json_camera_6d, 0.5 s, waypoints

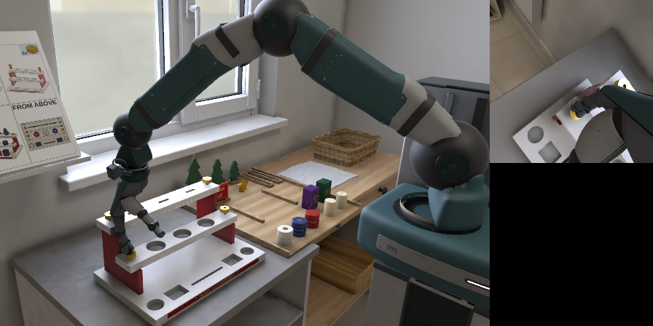R -217 163 907, 46 89 1, -73 37 58, 96, tips 15 -12 123, 23 106 124, 8 105 126. Base. Camera 1439, 3 -94 -35
{"arm": {"position": [-0.217, 0.163, 0.907], "rotation": [-0.507, 0.277, -0.816, -0.727, 0.372, 0.578], "gripper": 0.096, "thumb": [0.015, -0.012, 0.123], "index": [0.023, 0.106, 0.124], "middle": [0.008, 0.105, 0.126]}, "base": [0.000, 0.000, 0.000]}

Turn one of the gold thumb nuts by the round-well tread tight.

{"arm": {"position": [-0.256, 0.176, 0.890], "rotation": [-0.995, -0.069, 0.076, 0.053, 0.290, 0.956], "gripper": 0.096, "thumb": [0.015, -0.012, 0.124], "index": [0.024, 0.107, 0.124], "middle": [0.006, 0.114, 0.124]}, "base": [0.000, 0.000, 0.000]}
